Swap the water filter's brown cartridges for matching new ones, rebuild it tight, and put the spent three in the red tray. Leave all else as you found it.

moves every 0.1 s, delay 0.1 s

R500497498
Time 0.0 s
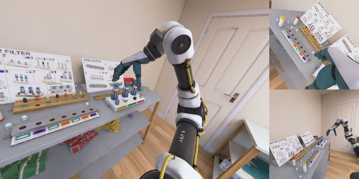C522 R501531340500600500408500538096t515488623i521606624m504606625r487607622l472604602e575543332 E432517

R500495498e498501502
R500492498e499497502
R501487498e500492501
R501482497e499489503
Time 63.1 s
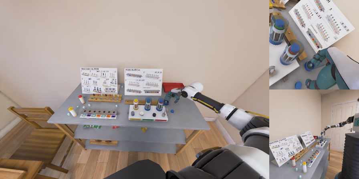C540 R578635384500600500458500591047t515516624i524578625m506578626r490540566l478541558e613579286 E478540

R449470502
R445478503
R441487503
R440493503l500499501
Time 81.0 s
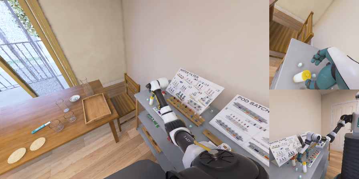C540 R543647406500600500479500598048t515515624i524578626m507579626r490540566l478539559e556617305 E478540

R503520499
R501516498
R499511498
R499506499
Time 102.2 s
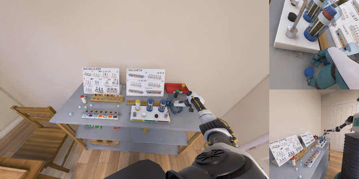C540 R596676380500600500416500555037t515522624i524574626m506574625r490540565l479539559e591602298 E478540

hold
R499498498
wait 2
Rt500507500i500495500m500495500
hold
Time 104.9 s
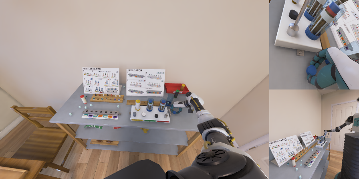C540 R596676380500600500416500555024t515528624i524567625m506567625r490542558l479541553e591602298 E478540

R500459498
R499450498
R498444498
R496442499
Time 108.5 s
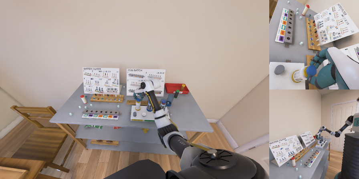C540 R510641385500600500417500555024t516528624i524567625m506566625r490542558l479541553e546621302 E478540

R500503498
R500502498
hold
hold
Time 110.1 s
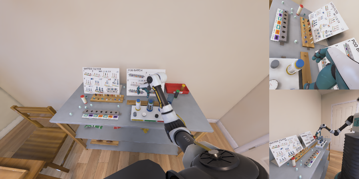C540 R525629389500600500421500562070t515504624i524589625m507590625r490539563l479538557e560615306 E478540

R556504513500509500500l500500502
R555503513500509500500r500501501
R555504513500509500500r500501501
R556503514500509500500r500501501l500501501
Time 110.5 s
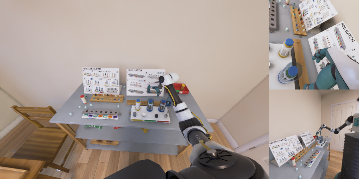C540 R547632395500600500429500571071t515504624i524589625m507590625r490540565l479538558e576609305 E478540

R555504513500509499500r500501501
R557503513501510499500
R556503513501509500500r500500501
R556503513501509500500
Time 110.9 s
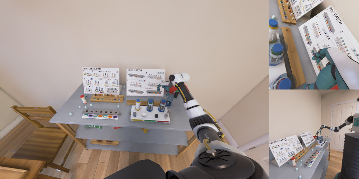C540 R569634401500600500439500579071t515504624i524589625m507590625r490540566l478539559e585601305 E478540

R551505512500508500500
R540510509500507499500
R527514506500505499500
R513510502
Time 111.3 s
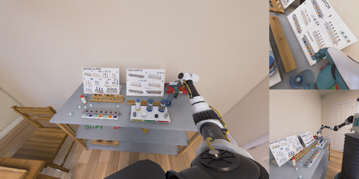C540 R586638405500600499447500585071t515504624i524589625m507590625r490540566l478539559e585597308 E478540

hold
hold
hold
R499509498
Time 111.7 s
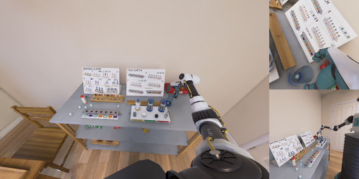C540 R587639406500600500447501585071t515504624i524589625m507590625r490540566l478539559e585596309 E478540

R500520499
R500525499
R500521500
R499516499
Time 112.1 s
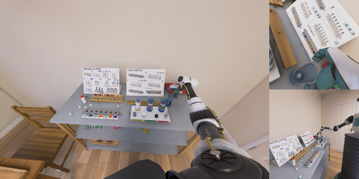C540 R588648406500600499447501585071t515504624i524589625m507590625r490540566l478539559e582598310 E478540

R499512498
R499505498
hold
R499498498
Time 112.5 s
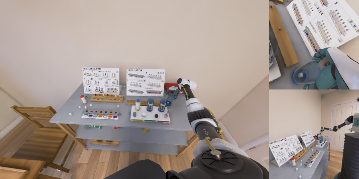C540 R588652406500600499447501585071t515504624i524589625m507590625r490540566l478539559e580599310 E478540

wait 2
Rt500505500i500494500m500495500
hold
Rt500505500i500495500m500495500
Rt500505500i500495500m500495500
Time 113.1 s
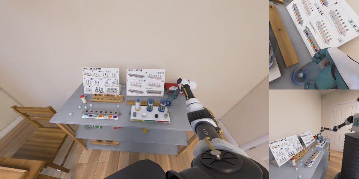C540 R588652406500600500447501585061t515508624i524584625m507585625r490540566l478539559e581599310 E478540

Ri500495500m500495500
Rt500504500i500495500m500495500
Rt500504500i500495500m500495500
R499498498501501500500t500499500i499500500m500495500
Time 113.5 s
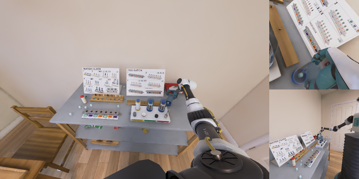C540 R588652406500600500447501585053t515511624i524579625m507579625r490540566l478539559e581599310 E478540

Rt500507500i499497500m500498500
R500498498500500500500t501522497i499491499m500492498r500500497l501500498
Rt502535492i499484497m499487496
Rt503536491i499482497m499484495r500500497l501500497
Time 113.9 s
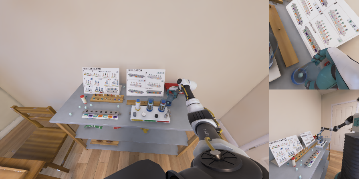C540 R588652406500600500447500585050t515514624i524578625m506579625r490540564l479539558e581599310 E478540

Rt503537490i498480496m499481494r500500497
Rr500500497l500500498
Ri498480496r500500497l500500498
R499491498r500500497l500501498
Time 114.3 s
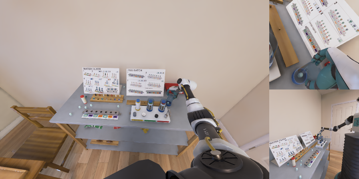C540 R588652406500600500447500585049t515514624i524578625m506578625r491540561l479539555e581599310 E478540

R499479498
R498463498r500501497l500501498
R495450497
R489443495500501500500
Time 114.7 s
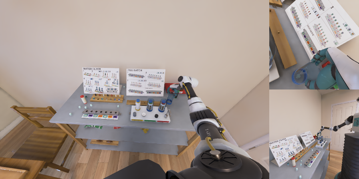C540 R587640406500600500447500585049t515514624i524578625m506578625r491541558l479541553e584597309 E478540

R482441493500502500500r499501499l500501498
R474445491500503500500
R466450490500503500500
R459457489500504500500r500502499
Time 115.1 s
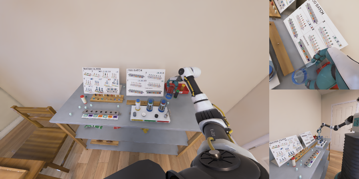C540 R578619404501600500450500587049t515514624i524578625m506578625r490541557l478541551e588595307 E478540

R454463488500504501500
R449469486500505501500
R445476485500505500500
R443483485500506500500
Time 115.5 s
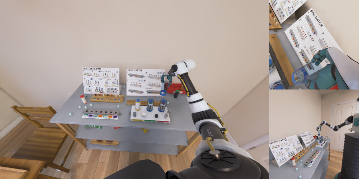C540 R559607399500600500456500590049t515514624i524578625m506578625r490543556l478542551e582599309 E478540

R442488485500506500500
R442492485500506500500
R441493484500506500500
R441493484500506500500
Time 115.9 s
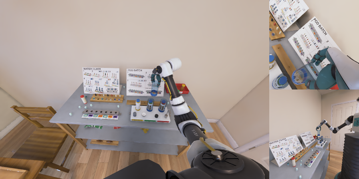C540 R537604393500600501464499593049t515514624i524578625m506578625r490543556l478542551e560608313 E478540

R442493484499506500500
R445496485499505500500
R449502486500505500500
R461512488500504499500
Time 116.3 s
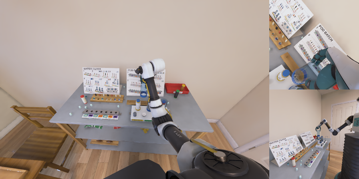C540 R515603388500600500472500596049t515514624i524578625m506578625r490543556l478542551e533612311 E478540

R476521492
R491520496
R498512498
hold
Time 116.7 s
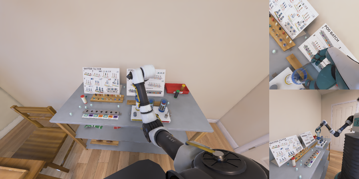C540 R509611386501600500473500596049t515514624i524578625m506578625r490543556l478542551e526616306 E478540

hold
hold
R498507498
R498517498
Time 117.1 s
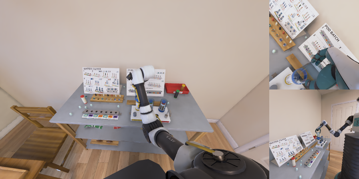C540 R509611386501600500473500596049t515514624i524578625m506578625r490543556l478542551e526616306 E478540

R499525497
R499526498
R499526498
R499526499
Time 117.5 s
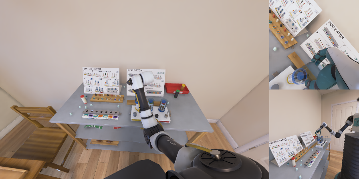C540 R509622386501600500473500596049t515514624i524578625m506578625r490543556l478542551e527621300 E478540

R499526499
R499525499
R500524498
R500521498
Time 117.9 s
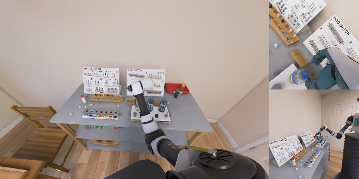C540 R509633386501600500473500596049t515514624i524578625m506578625r490543556l478542551e529625296 E478540

R500517498
R499513499
R499506499
hold
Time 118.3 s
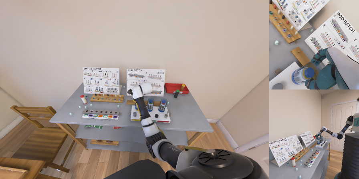C540 R509639386501600500473500596049t515514624i524578625m506578625r490543556l478542551e530626293 E478540

hold
hold
Rt502536490m501482495
hold
R500498499
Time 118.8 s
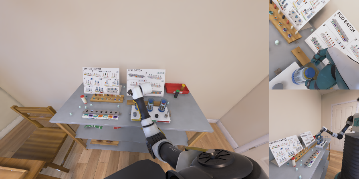C540 R509639386501600500473500596049t515514624i524578625m507578625r490543556l478542551e530626293 E478540

hold
hold
hold
R500499499500502500500
R500500498500505500500
